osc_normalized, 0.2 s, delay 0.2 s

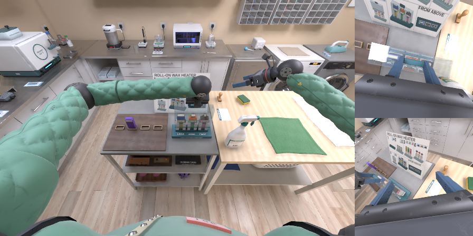R 783 -335 1262, 54 59 -60, 71 -71 -6, 110. L 703 -90 1158, 43 1 -90, 2 -100 0, 50. Base. Camera 145 -4 1671, 67 1 -74, 2 -100 0

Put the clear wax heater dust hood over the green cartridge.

[0.000, 0.000, 0.000, 0.000, 0.000, 0.000, -1.00, 0.001, 0.003, -0.031, 0.000, 0.000, 0.000, 0.30, 0.000, 0.000, 0.000]
